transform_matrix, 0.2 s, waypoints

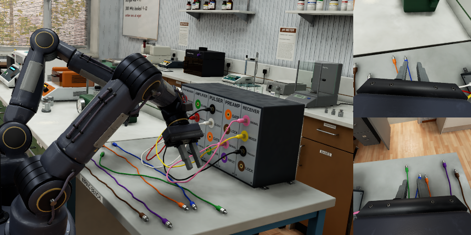R 484 -214 110, 5 -67 -74, -100 -2 -4, 25. L 485 304 108, 22 65 -73, 96 -27 5, 25. Base. Camera -159 -1134 496, 52 83 -22, 85 -52 7
right matrix: -0.014 -0.999 0.045 0.484 -0.739 -0.020 -0.673 -0.214 0.673 -0.043 -0.738 0.110; gripper: 0.025
left matrix: 0.163 0.962 0.217 0.485 0.713 -0.267 0.648 0.304 0.682 0.049 -0.730 0.108; gripper: 0.025
base: 0.000 0.000 0.000

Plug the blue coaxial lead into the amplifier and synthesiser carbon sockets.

right matrix: -0.107 -0.991 -0.079 0.476 -0.714 0.132 -0.688 -0.218 0.692 -0.017 -0.721 0.090
left matrix: 0.090 0.990 0.110 0.479 0.713 -0.141 0.686 0.310 0.695 0.017 -0.719 0.089
